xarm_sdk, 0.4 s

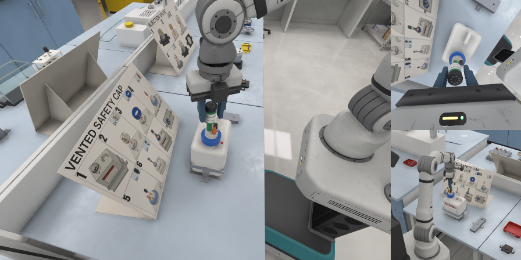R 461 259 258, -1 -1 -100, -73 -69 1, 38. Base. Camera 344 571 582, 30 -58 -76, -89 -46 0
arm.set_servo_cartesian([461.4, 258.6, 258.2, 179.5, 0.0, -46.6])
arm.set_gripper_position(293)
base.move(0.0, 0.0, 0.0)

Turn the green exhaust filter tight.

arm.set_servo_cartesian([461.8, 258.7, 257.8, 179.5, 0.0, -46.5])
arm.set_gripper_position(172)
base.move(0.2, 0.0, 0.0)
